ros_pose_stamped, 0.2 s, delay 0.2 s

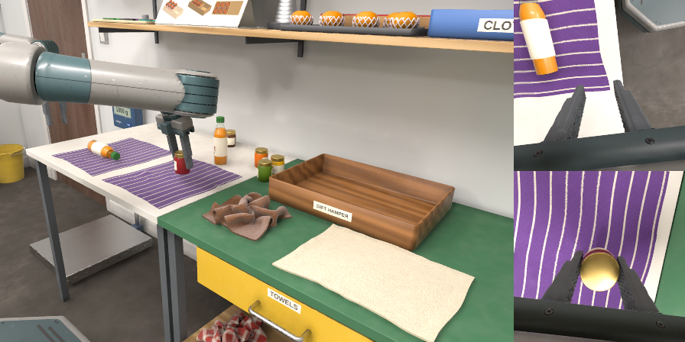R 611 -207 75, 21 1 -98, 0 -100 -1, 51. L 455 335 147, 0 -1 -100, -100 2 0, 45. Base. Camera -195 -1180 529, 72 59 -36, 64 -77 3
right_pose: {position: {x: 0.6111, y: -0.2067, z: 0.0750}, orientation: {x: -0.995, y: -0.002, z: -0.103, w: 0.004}}
right_gripper: {position: 0.0510}
left_pose: {position: {x: 0.4554, y: 0.3348, z: 0.1473}, orientation: {x: 0.700, y: -0.714, z: 0.004, w: 0.002}}
left_gripper: {position: 0.0447}
base: {forward: 0.0000, left: 0.0000, turn_left: 0.000}

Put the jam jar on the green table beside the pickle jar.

right_pose: {position: {x: 0.6764, y: -0.2907, z: 0.0721}, orientation: {x: -0.994, y: -0.001, z: -0.106, w: 0.003}}
right_gripper: {position: 0.0450}
left_pose: {position: {x: 0.4554, y: 0.3349, z: 0.1473}, orientation: {x: 0.700, y: -0.714, z: 0.004, w: 0.002}}
base: {forward: -0.0001, left: 0.0000, turn_left: 0.000}
